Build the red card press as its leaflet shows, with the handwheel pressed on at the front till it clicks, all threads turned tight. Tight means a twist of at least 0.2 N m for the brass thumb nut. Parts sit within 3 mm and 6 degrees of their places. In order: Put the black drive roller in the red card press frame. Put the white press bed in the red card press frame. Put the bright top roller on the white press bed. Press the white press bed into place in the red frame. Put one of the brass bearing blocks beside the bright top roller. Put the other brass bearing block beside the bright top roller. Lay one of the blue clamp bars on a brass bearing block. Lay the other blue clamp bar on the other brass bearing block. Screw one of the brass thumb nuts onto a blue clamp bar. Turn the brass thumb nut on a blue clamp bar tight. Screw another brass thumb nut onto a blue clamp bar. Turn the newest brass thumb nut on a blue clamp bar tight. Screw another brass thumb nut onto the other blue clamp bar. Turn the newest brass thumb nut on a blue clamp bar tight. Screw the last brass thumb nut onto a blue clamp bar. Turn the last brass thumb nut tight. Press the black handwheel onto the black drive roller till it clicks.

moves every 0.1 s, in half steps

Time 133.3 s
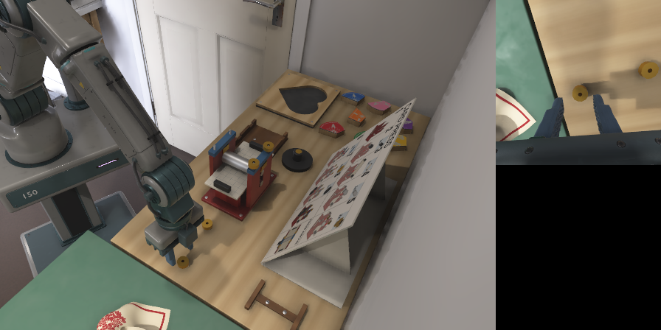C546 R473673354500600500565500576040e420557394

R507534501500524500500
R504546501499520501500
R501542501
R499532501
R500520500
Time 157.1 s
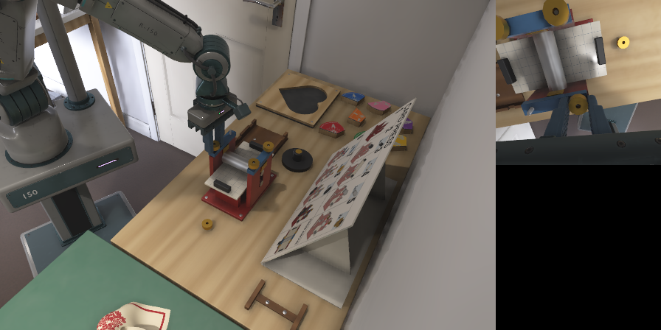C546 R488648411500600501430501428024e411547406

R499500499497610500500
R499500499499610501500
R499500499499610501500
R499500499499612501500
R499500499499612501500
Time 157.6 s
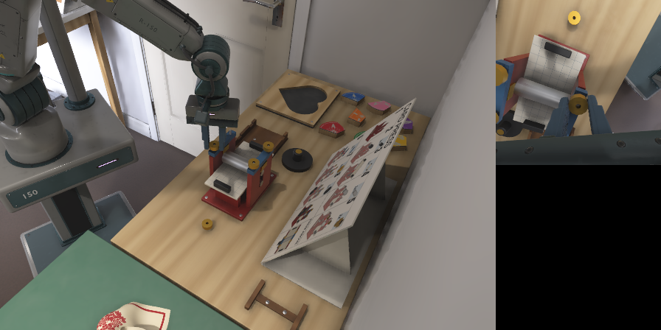C546 R488648411501600501402501519024e412546413

R499500499499610501500
R499500499499610501500
R499500499497610503500
R499500499499610501500
R499500499499610501500
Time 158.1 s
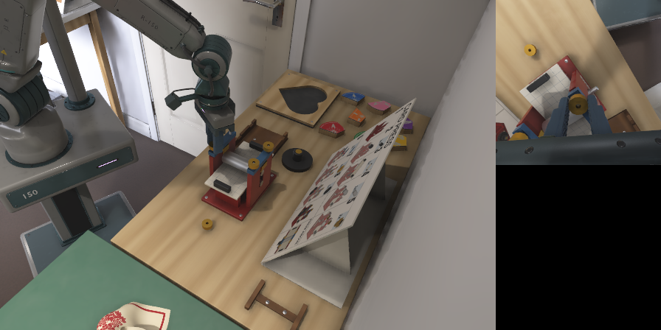C546 R489648411500600500462500593024e413545418

R499500499499612501500
R499500499499612501500
R499500499497610500500
R499500499497610500500
R497500500497610500500
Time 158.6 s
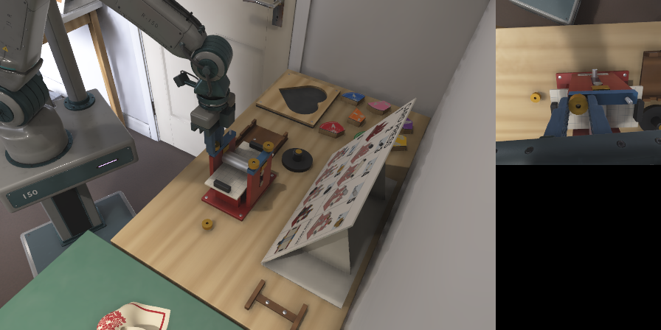C546 R489648411500600500557499582024e414545423

R497500500499612501500
R497498500499610501500e505500527
R499498499499610501500
R500498500497610500500
R500498500497612500500
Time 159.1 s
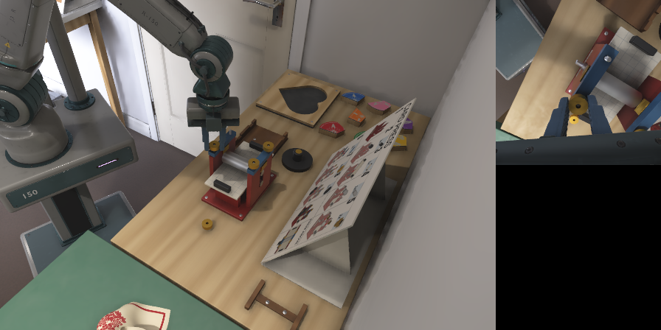C546 R488648411500600500600500498024e415545428

R500498500497612500500
R500498500500610500500
R500498500499610499500
R500498500499610499500
R500498500499610499500
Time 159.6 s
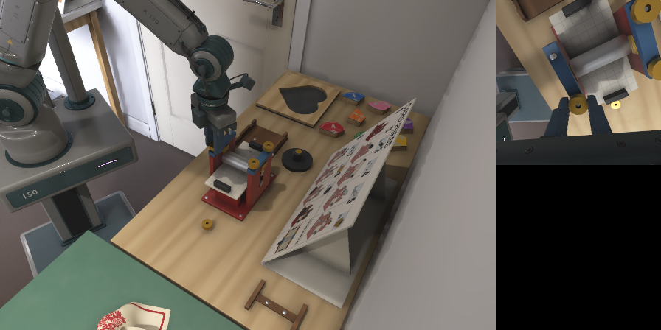C546 R488648411500600500553501415024e416546434

R500498500499612499500
R500498500499596499500
R500498500497556500500
hold
R499498499500504500500
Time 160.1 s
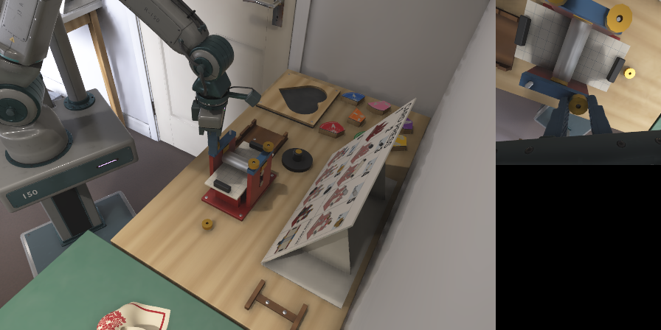C546 R488648411500600500492500400025e417547438

hold
hold
R500498500500502500510
hold
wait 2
R499492499500498500500
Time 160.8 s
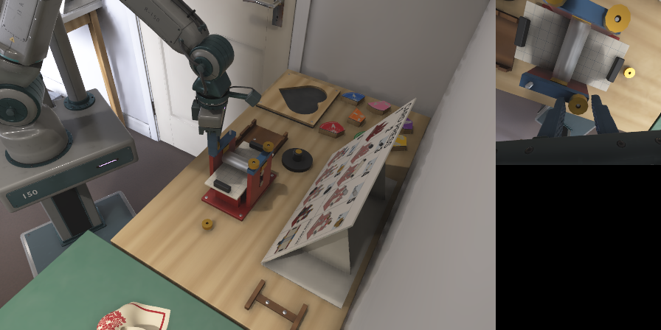C546 R488648411500600500491500400035e417547438

R499472499500492500500
R498456496500474500500
R498458484500442500500
R496474472501414501500
R496494461501402501500
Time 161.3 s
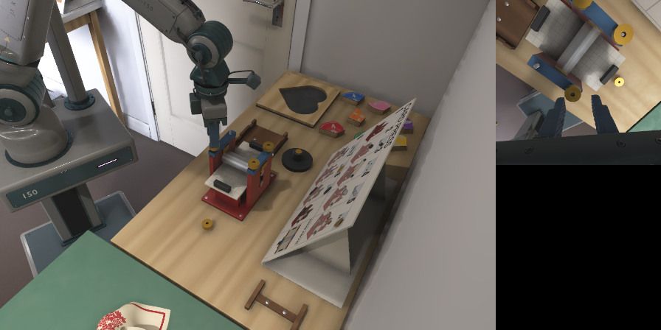C546 R488640408500600500529500404035e413545434

R496506458501400501500
R496514458501400501500
R496520461503400500505
R495524462503400500500
R495528462500400500500
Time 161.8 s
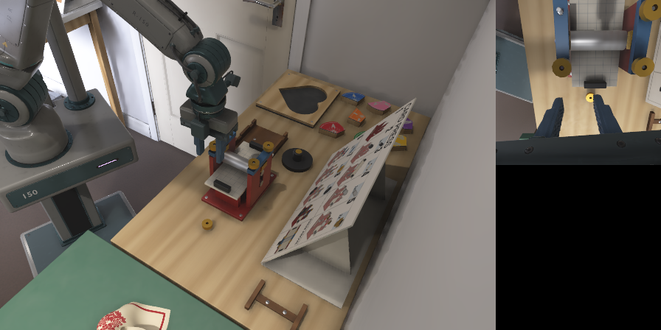C546 R487644397500600501593500463040e414545426

R495530465500400500500e512508476
R496530466500400500500
R495530468501400501500
R495532468501400501500
R496536469503400500500
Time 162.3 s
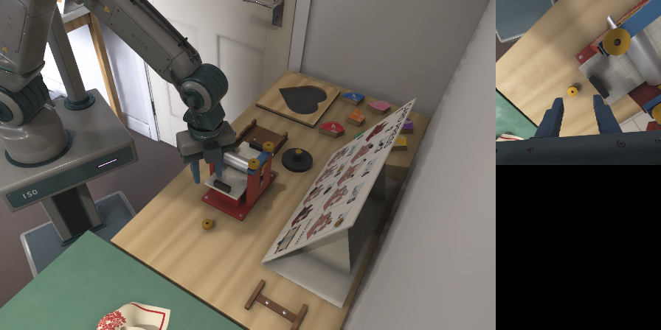C546 R486652388499600500587500549040e417548418

R496536472501400499500
R496536475501402499500
R496538475500402500500
R496540477500400500500
R497542480500400500500
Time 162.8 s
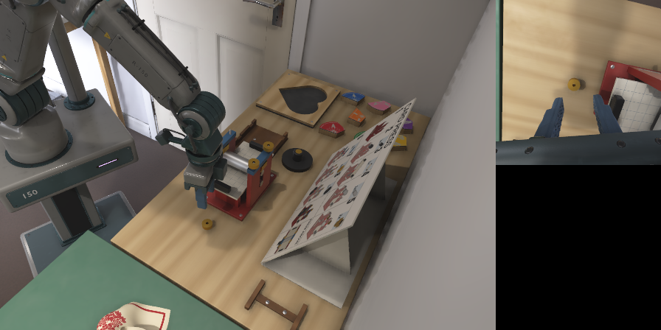C546 R485662382500600500517500599040e419551408

R498540484501400501500
R500542486501402501500
R498542490501404499500
R497536494501418499500
R499520499500454500500
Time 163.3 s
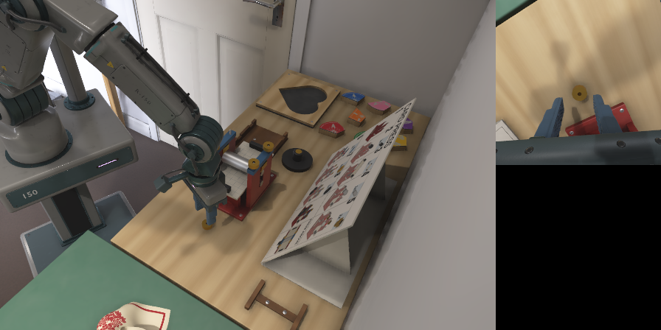C546 R485672379500600500437500578040e421556397

hold
R501500501500498500500
hold
hold
R502518504500492500500
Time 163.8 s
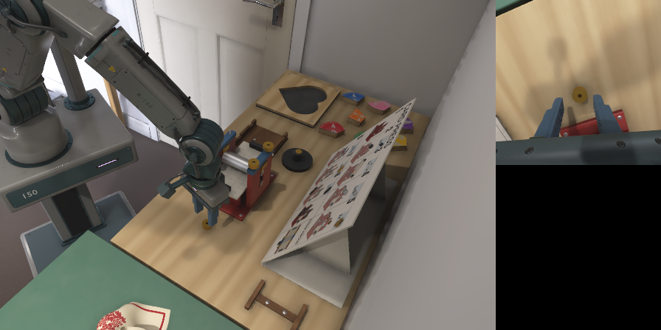C546 R485673379500600500432500573040e421557396

R503538508500484500500
R503548508500486500500
R502540504
R499528501
R499518499
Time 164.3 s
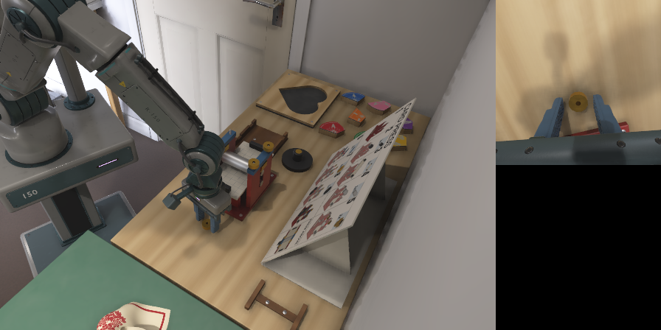C546 R486682380500600500426500567040e426561394

hold
R500502500
hold
R500500500500500500460
hold
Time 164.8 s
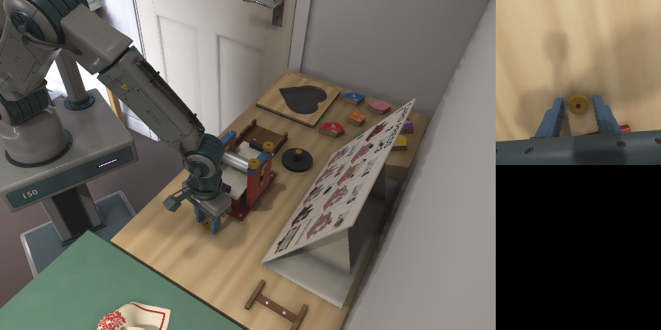C546 R486683380500600500426500568025e426562394

hold
hold
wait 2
R501476499500486500500
R503450500500466500500
R504422504501440499500
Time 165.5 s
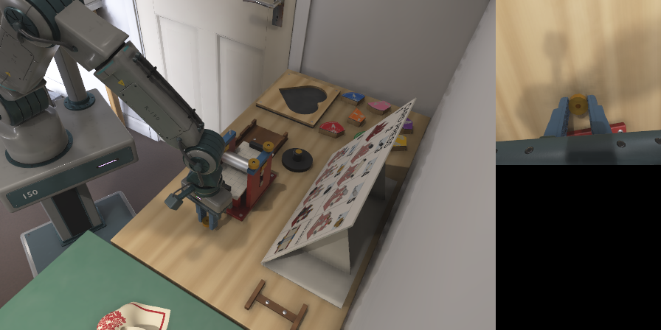C546 R486679380500600500419500559024e424560394

R507406510503418500500e455466504
R510398518501406501500
R514400529500404500500
R513408542500404500500
R515414555503404500500
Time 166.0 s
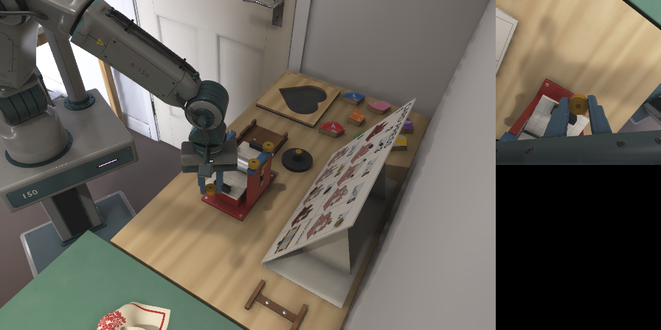C546 R488654386500600500401500483024e413552396

R515424569501404501500
R517436579501404501500
R517452590500404500500
R517466596503404500500
R517482601503404500500
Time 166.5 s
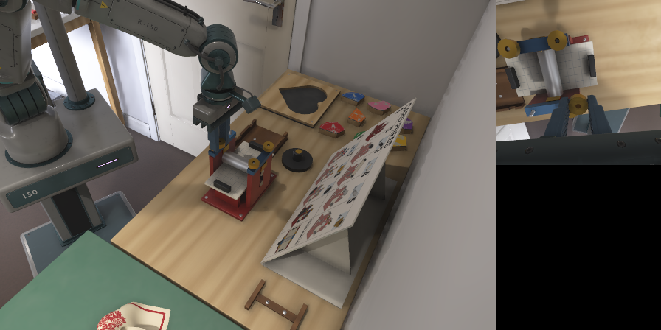C546 R492639407500600500449500414024e410549399

R517494596503408500500
R515510580500422500500
R512518558500440500500
R507516531500468500500
R502506510501488499500
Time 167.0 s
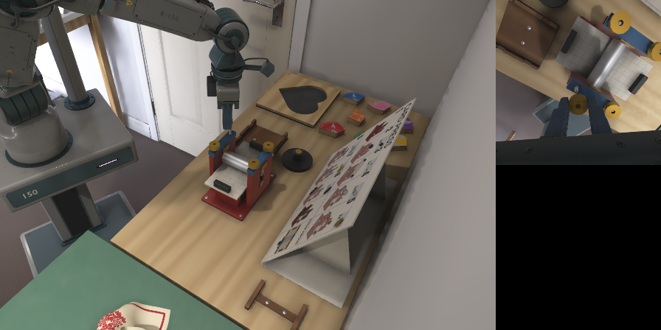C546 R495641425500600500508500400024e417552399

hold
R499498499
R500500500
R506506500
R510514498
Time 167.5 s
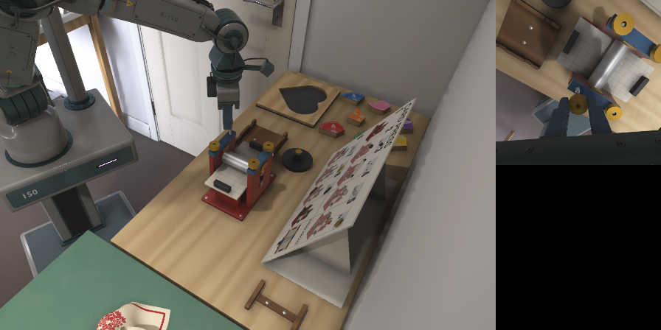C546 R495641425500600500509500400024e417553399

R508520500
R503520500
R500516500
R500512500500500500500
R500514500
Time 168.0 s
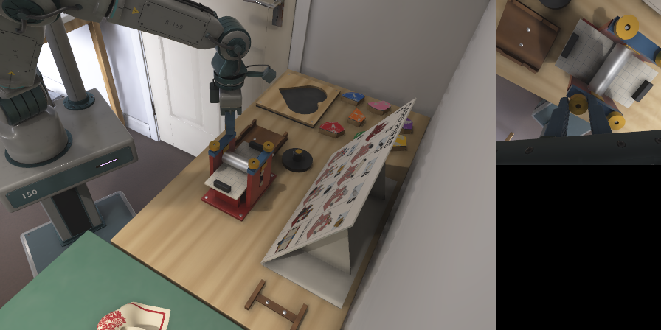C546 R497645425501600500509500400024e419554398

R500518500
hold
hold
R501510501
R501502501
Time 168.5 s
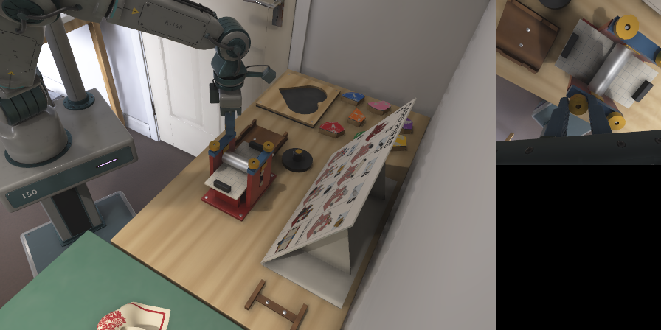C546 R497645425501600500509500400024e419554398

hold
R503502503
hold
hold
R500498500
R499498501
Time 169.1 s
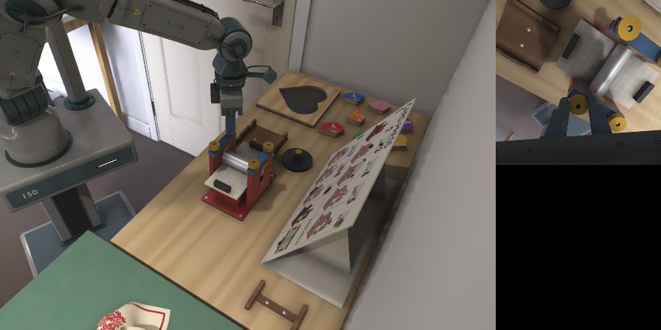C546 R497645425500600500509500400024e420555398

hold
R499500499
R500504497
R500508497
R500510500
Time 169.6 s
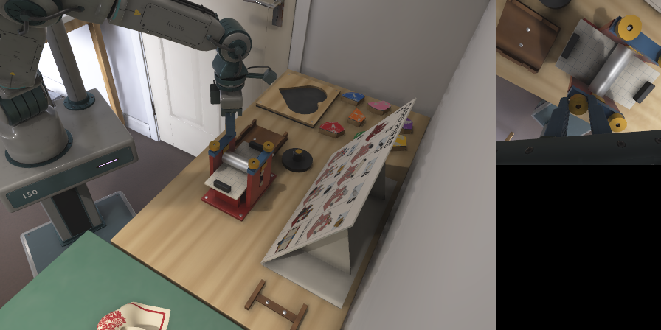C546 R497646425500600500509500400024e420555398

R500508500
hold
R499502499
hold
hold
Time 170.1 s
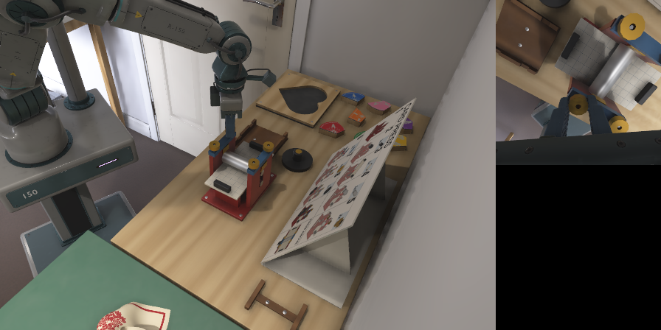C546 R497647425500600500509500400024e420555398

R500500500500546500500
R500500500500592500500
R500498500497614500500
R500498500497614500500
R500498500497614500500
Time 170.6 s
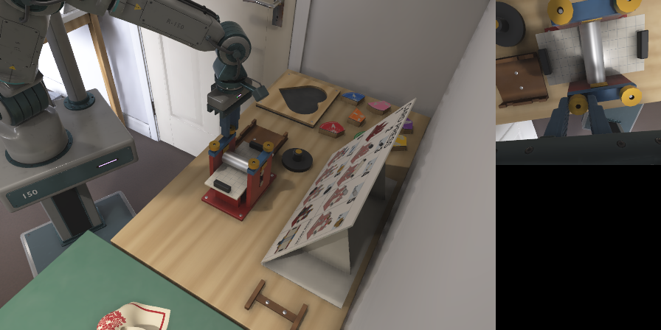C546 R497647426500600501433501426024e420552405

R500498500497614500500
R500498500497614500500
R500498500497614500500
R500498500499614501500
R501498499499614501500
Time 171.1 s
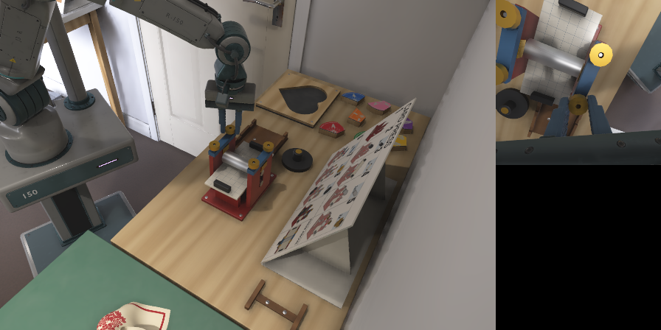C546 R497648426500600501402500519024e419550413

R501498499497614500500
R501498499497614500500
R501498499499614501500
R500498497499614499500
R500498497499614499500
